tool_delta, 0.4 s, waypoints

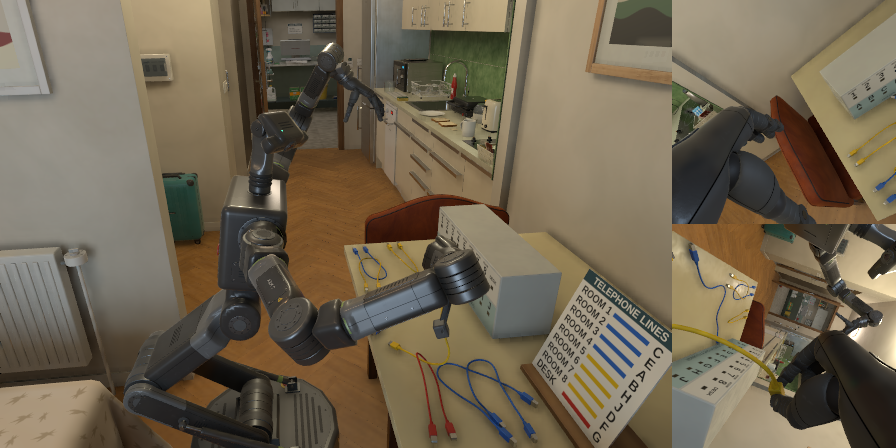R 247 463 822, 67 40 63, -69 1 72, 0, tips 14 37 124, 17 57 126, 6 45 63, -10 42 56, -22 42 51. L 87 290 1539, 0 100 0, -99 0 -11, 96, tips 15 12 123, 21 -106 124, 4 -106 125, -13 -107 122, -28 -104 102. Base. Camera 1557, -1 40 92, 100 2 0

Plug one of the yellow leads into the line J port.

R384472448541467511500t506528487i505471485m500499500r499501499l500500500 L500501500 B500500500
